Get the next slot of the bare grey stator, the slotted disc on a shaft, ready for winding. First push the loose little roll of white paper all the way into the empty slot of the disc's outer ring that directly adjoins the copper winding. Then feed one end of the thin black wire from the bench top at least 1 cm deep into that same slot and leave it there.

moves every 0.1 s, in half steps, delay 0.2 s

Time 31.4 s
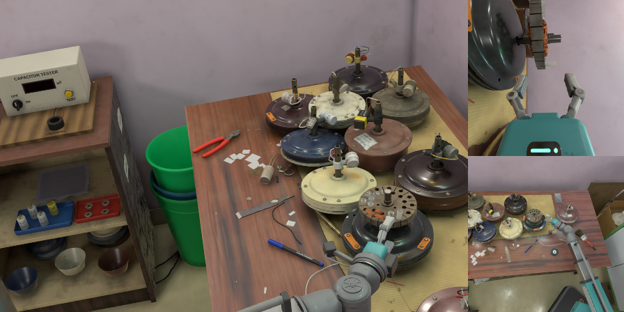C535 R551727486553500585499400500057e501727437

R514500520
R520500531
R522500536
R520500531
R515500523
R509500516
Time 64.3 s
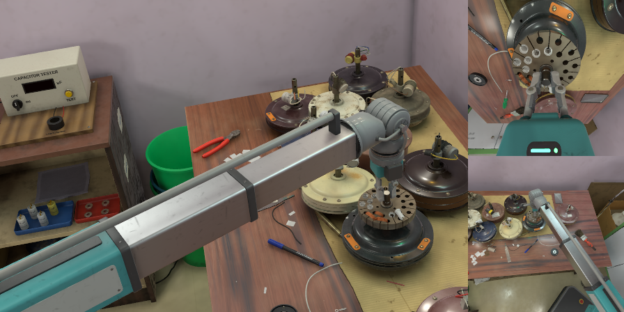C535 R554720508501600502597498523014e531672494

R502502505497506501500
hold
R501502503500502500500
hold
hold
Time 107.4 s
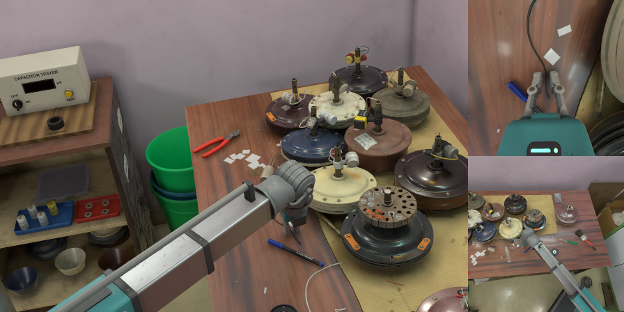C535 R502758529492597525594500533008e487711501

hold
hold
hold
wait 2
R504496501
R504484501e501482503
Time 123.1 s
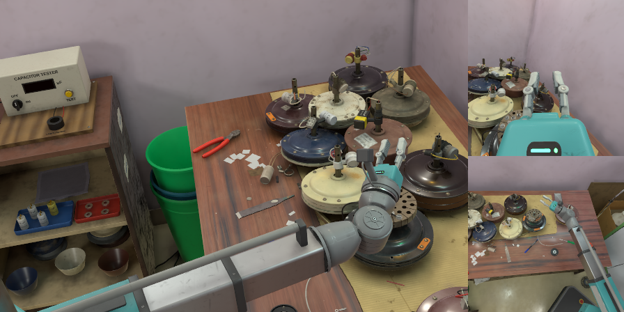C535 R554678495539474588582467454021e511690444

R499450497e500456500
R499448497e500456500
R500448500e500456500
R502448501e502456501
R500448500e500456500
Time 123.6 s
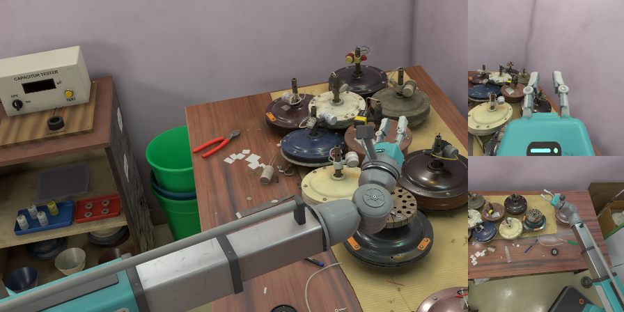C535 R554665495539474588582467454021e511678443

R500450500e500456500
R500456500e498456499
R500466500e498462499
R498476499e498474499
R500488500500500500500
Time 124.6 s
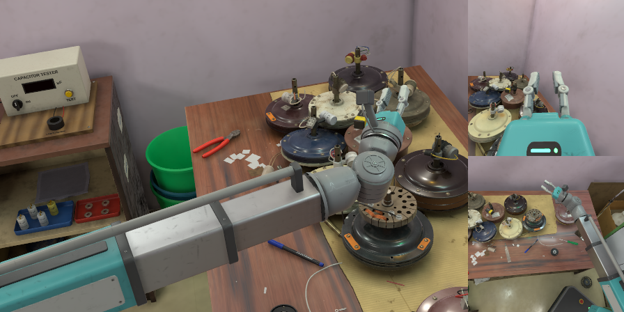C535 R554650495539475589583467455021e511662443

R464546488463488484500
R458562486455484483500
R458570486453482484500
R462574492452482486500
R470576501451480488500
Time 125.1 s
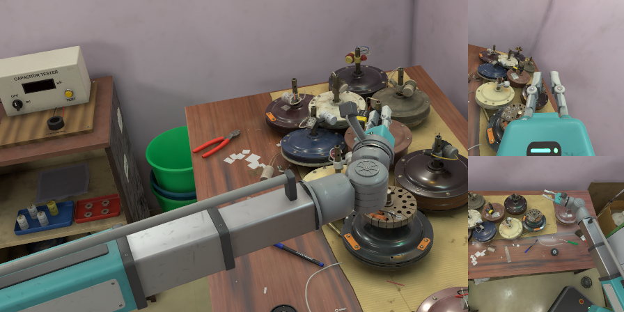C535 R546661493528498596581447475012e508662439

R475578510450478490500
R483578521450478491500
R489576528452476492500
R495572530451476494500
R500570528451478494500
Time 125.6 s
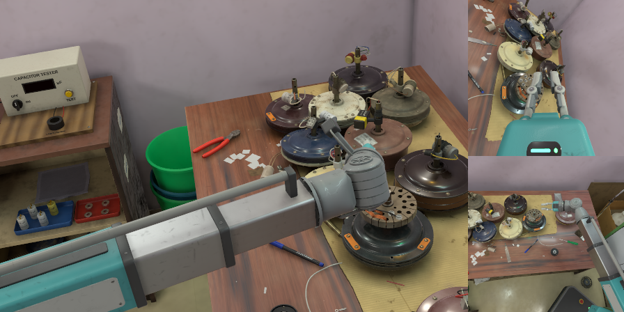C535 R539681495512539592575437517012e508662441

R504568523449478493500
R508564518449480493500
R513558511449482493500
R518554505448482495500
R522548500448484495500
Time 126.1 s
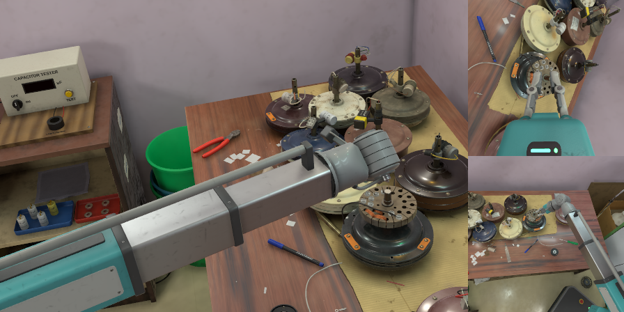C535 R540699501499575566564450558012e516662457

R527540496448486495500
R531532493447488493500
R534524490447490493500
R530514488455494494500
R524506492467496496500
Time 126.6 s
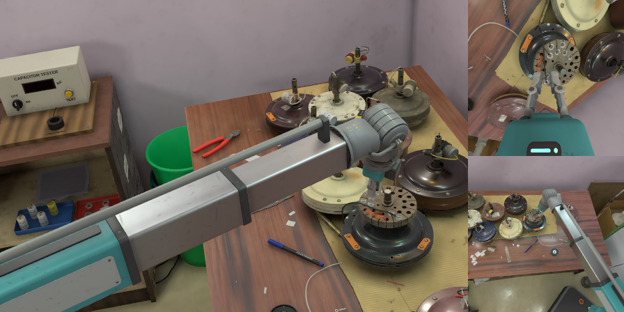C535 R547709500497597524553481583012e524662475

R517502494478498496500
R512500496486498497500
hold
hold
hold
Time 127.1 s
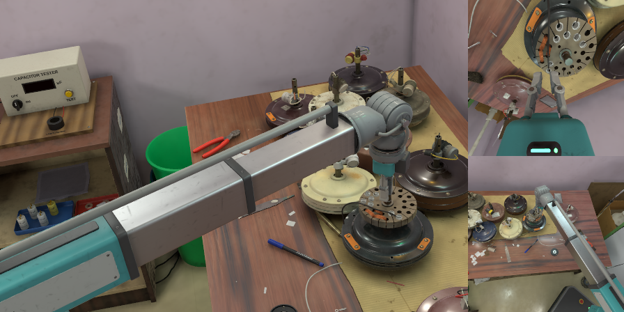C535 R552711499500600500550500586012e529662486

R500504500
R500516500e501516503
R500530500e501530503
R500534500e501534503
R500524500e501524503
hold
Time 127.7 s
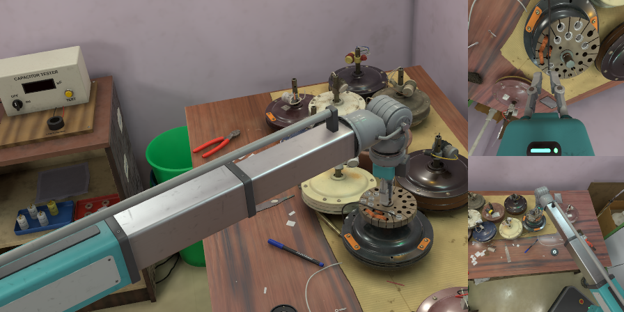C535 R552714499500600500550500587012e529665486

hold
hold
hold
hold
hold
hold
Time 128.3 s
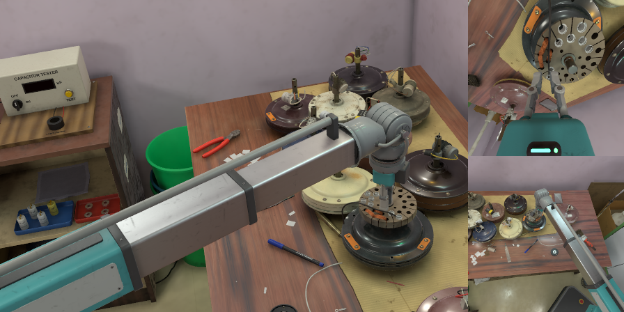C535 R552717499500600500550499587012e529668486

R503498503506500513500
R507496505512500524500
R509496504513500522500
R504496501508500514500
R499496502503500508500
hold
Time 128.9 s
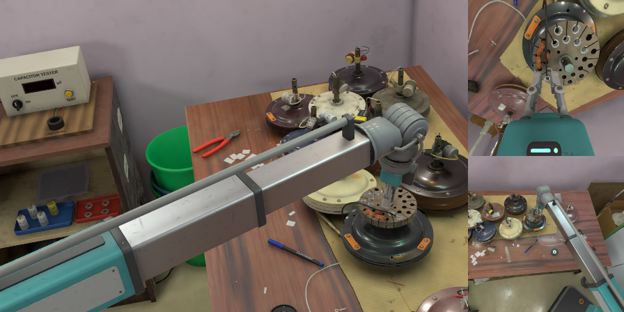C535 R553717499487599508550500586012e536668484

hold
hold
R500504500
R500516500e500516500
R500528500e500528500
R500532500e500532500
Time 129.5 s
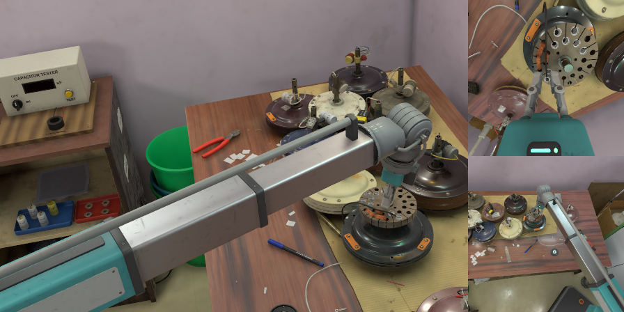C535 R553717499485598508550500586012e538669484

R500522500e500522500
hold
hold
hold
hold
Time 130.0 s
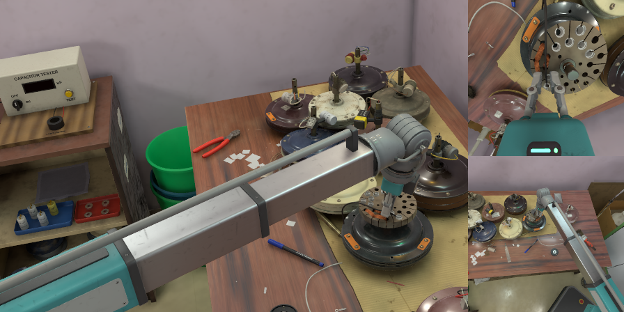C535 R553722499485598508550500586012e537674484

hold
hold
hold
hold
R500502500
hold
R500502500
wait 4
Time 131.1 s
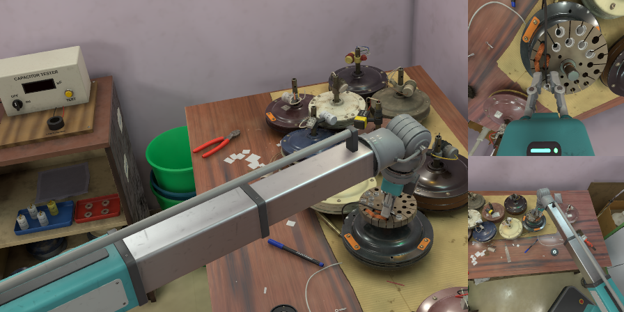C535 R553723499485598508550500586012e537675484

hold
R500500500500500500487
hold
hold
hold
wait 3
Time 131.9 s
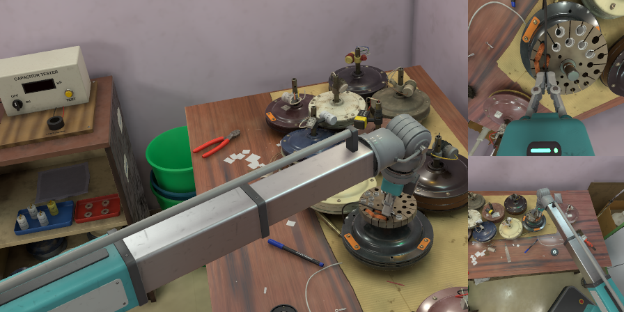C535 R553723499485598508550500586002e537675484

hold
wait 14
R503498497502500505500
R508496497506500511500
R508496497507500509500
R503496497504500506500
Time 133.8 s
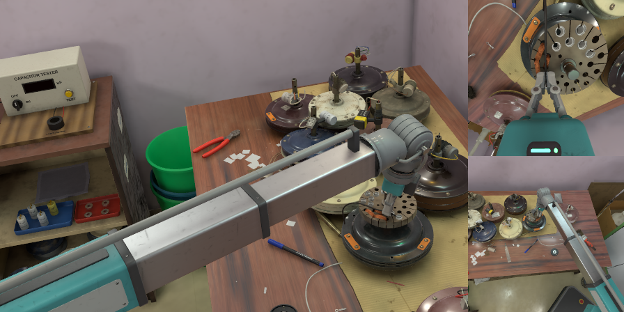C535 R553722499482598510550501586001e538675484

hold
hold
hold
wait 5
R505500498
R510500495
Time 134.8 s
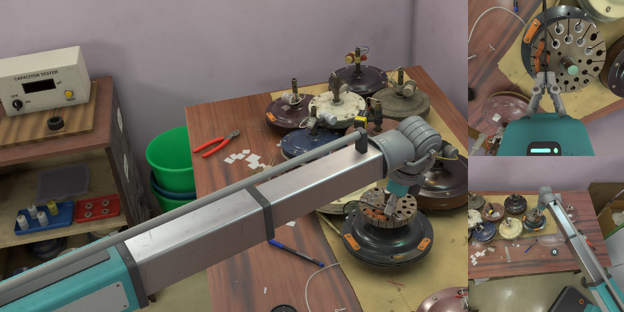C535 R554722499479597512550500586001e541675482

R508500495
hold
hold
hold
hold
hold
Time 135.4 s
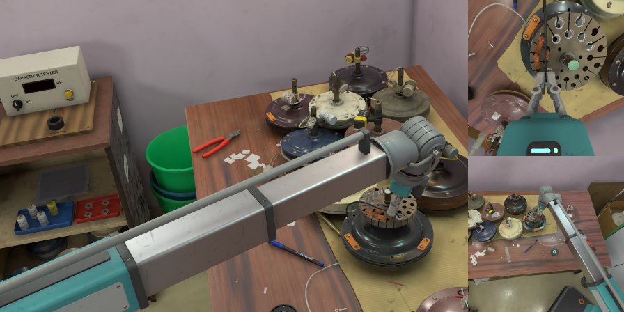C535 R555722498479597512550500586001e543675481

hold
hold
hold
R500502500
R500504500
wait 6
R500500500500500500511
hold
hold
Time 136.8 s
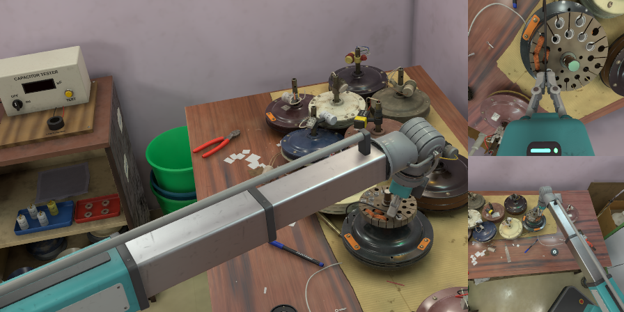C535 R555723498479597512550500586001e543675481

hold
hold
hold
hold
hold
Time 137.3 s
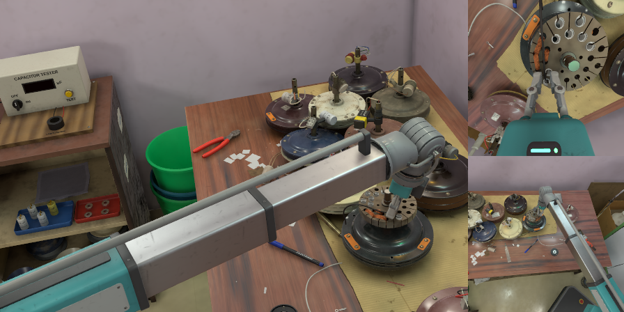C535 R555723498479597512550500586012e543675481

hold
R500494500
R500482500e502482501
R500466500e502468501
R500450500e503458499
R500442500e504454500
R500440500e505454498
R500444500e503456499
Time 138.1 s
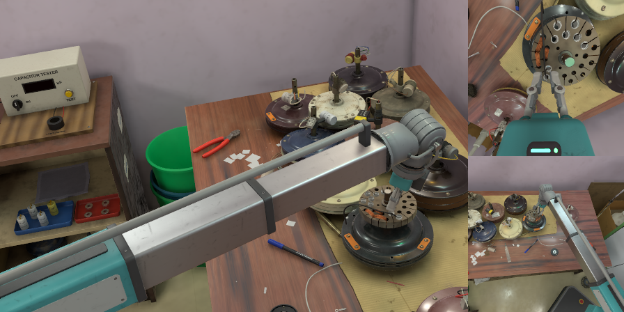C535 R555716498478597512550500586012e543669481

R500452500e497456501
R498470499e497470503
hold
hold
hold
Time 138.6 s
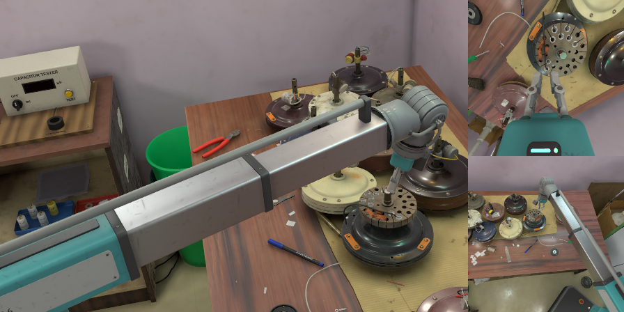C535 R555705498479597512550500586012e543658481

hold
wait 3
R500494500
R500482500e502482501
R500466500e502468501
R500450500e504458500
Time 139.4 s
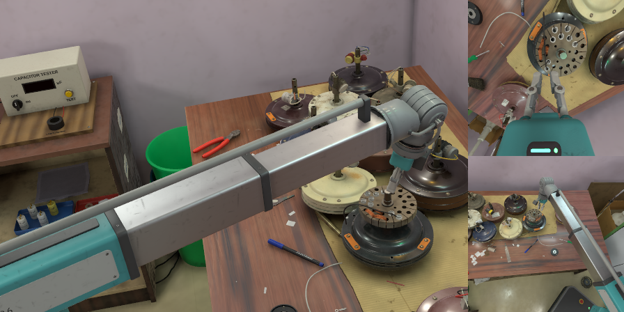C535 R555705498479597512550500586012e543657481

R500442500e504454500
R500440500e504454500
R500444500e502456501
R500452500e499456502
R500470500e497470503
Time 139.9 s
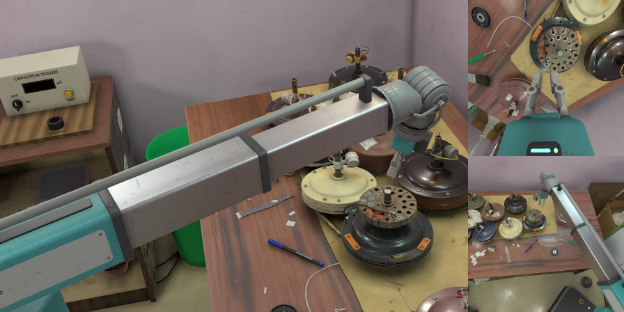C535 R555694498478597513550500586012e543647481

hold
hold
hold
hold
R500498500500500500527
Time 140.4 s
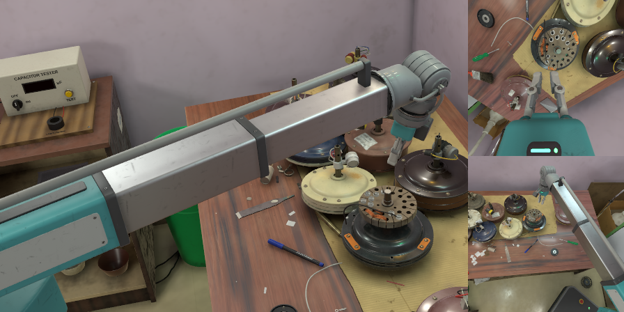C535 R556688498479597512550500586012e543640481

hold
hold
hold
hold
hold
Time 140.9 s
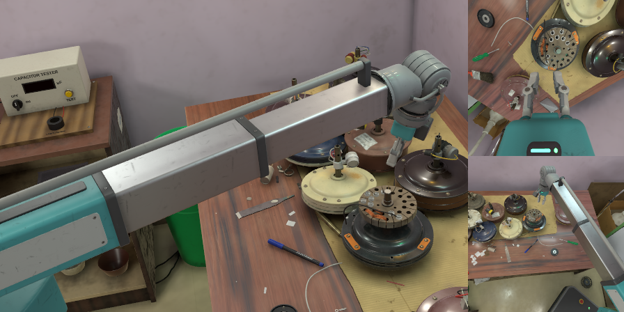C535 R556687498479597512550500586026e543640481

hold
hold
hold
hold
hold
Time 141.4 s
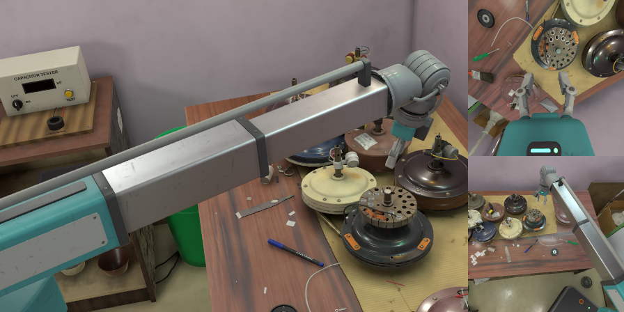C535 R556687498479597512550500586039e543640481

hold
hold
hold
hold
hold
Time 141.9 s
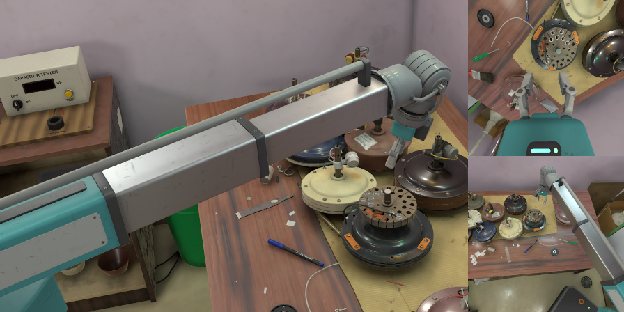C535 R556687498479597512550500586039e543640481

done
